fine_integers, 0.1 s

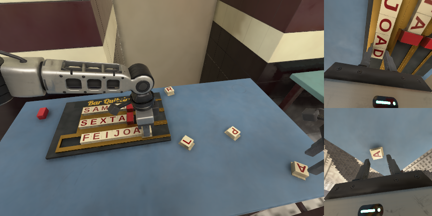R 307 -419 65, 0 0 -100, 89 -46 0, 48. L 439 55 37, 0 0 -100, 98 17 0, 33. Base. Head 0 46. Camera 121 0 468, 70 0 -72, 0 -100 0
30674,-41876,6477,26833,16297,3,4778,43890,5478,3664,20185,24051,4,3278,0,0,0,-4,8009

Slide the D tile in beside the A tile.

30574,-41674,4477,26831,16291,-6,4779,43491,7677,3564,20191,24052,15,2179,-2,4,0,-11,8004
